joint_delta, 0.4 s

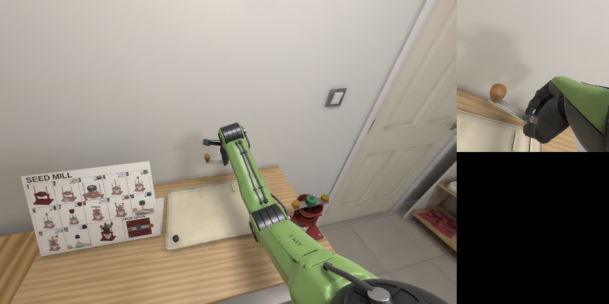R joints 44 15 78 -86 23, 678 -311 1069, 3 4 -100, 88 -48 1, 16, tips 16 31 124, 24 61 125, 6 64 125, -10 42 56. Torso joints 812. Base. Camera 127 -40 1581, 71 -36 -61, -46 -89 0

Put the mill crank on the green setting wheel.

R513524605371551485t502529488i498487495m500484493r500500500 B500500500
